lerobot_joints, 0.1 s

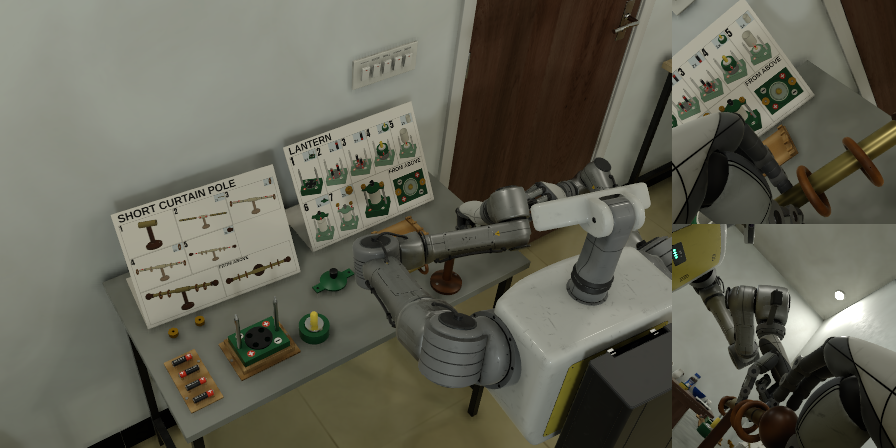R joints 24 36 15 66 131 -108 -83, 561 -334 131, 4 90 -44, -12 45 89, 46, tips 13 20 134, 26 82 135, 7 82 135, -11 44 71. L joints 71 7 -77 101 33 -104 105, 550 -173 134, 0 0 -100, -100 -9 0, 4, tips 16 -35 134, 17 -63 136, 7 -49 68, -11 -47 60. Torso joints 716. Base. Camera -489 763 1441, 65 -34 -68, -45 -89 1
{"right_j1.pos": 24.1, "right_j2.pos": 35.6, "right_j3.pos": 15.2, "right_j4.pos": 66.2, "right_j5.pos": 130.7, "right_j6.pos": -108.4, "right_j7.pos": -82.6, "right_grip.pos": 44, "right_thumb_x.pos": 13.5, "right_thumb_y.pos": 19.5, "right_thumb_z.pos": 134.2, "right_index_x.pos": 25.8, "right_index_y.pos": 81.9, "right_index_z.pos": 135.5, "right_middle_x.pos": 7.3, "right_middle_y.pos": 81.8, "right_middle_z.pos": 135.4, "right_ring_x.pos": -10.7, "right_ring_y.pos": 43.7, "right_ring_z.pos": 71.2, "left_j1.pos": 70.8, "left_j2.pos": 7.1, "left_j3.pos": -76.9, "left_j4.pos": 101.2, "left_j5.pos": 32.9, "left_j6.pos": -104.2, "left_j7.pos": 105.5, "left_grip.pos": 4, "left_thumb_x.pos": 16.1, "left_thumb_y.pos": -35.4, "left_thumb_z.pos": 133.9, "left_index_x.pos": 17.5, "left_index_y.pos": -63.5, "left_index_z.pos": 135.6, "left_middle_x.pos": 6.7, "left_middle_y.pos": -48.7, "left_middle_z.pos": 68.0, "left_ring_x.pos": -10.7, "left_ring_y.pos": -47.0, "left_ring_z.pos": 60.0, "t1.pos": 716.2, "forward.pos": 0.0, "left.pos": 0.0, "turn_left.pos": 0.0}

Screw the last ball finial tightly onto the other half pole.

{"right_j1.pos": 24.4, "right_j2.pos": 37.4, "right_j3.pos": 12.0, "right_j4.pos": 65.1, "right_j5.pos": 133.9, "right_j6.pos": -113.0, "right_j7.pos": -113.9, "right_grip.pos": 45, "right_thumb_x.pos": 14.0, "right_thumb_y.pos": 19.6, "right_thumb_z.pos": 134.2, "right_index_x.pos": 26.0, "right_index_y.pos": 82.1, "right_index_z.pos": 135.6, "right_middle_x.pos": 7.3, "right_middle_y.pos": 81.8, "right_middle_z.pos": 135.4, "right_ring_x.pos": -10.7, "right_ring_y.pos": 44.1, "right_ring_z.pos": 70.5, "left_j1.pos": 70.7, "left_j2.pos": 7.3, "left_j3.pos": -76.9, "left_j4.pos": 101.4, "left_j5.pos": 32.9, "left_j6.pos": -104.3, "left_j7.pos": 105.4, "left_grip.pos": 0, "left_thumb_x.pos": 22.1, "left_thumb_y.pos": -68.5, "left_thumb_z.pos": 119.9, "left_index_x.pos": 23.2, "left_index_y.pos": -31.8, "left_index_z.pos": 120.2, "left_middle_x.pos": 6.6, "left_middle_y.pos": -48.7, "left_middle_z.pos": 67.9, "left_ring_x.pos": -10.6, "left_ring_y.pos": -46.3, "left_ring_z.pos": 60.3, "t1.pos": 716.4, "forward.pos": 0.0, "left.pos": 0.1, "turn_left.pos": 0.0}
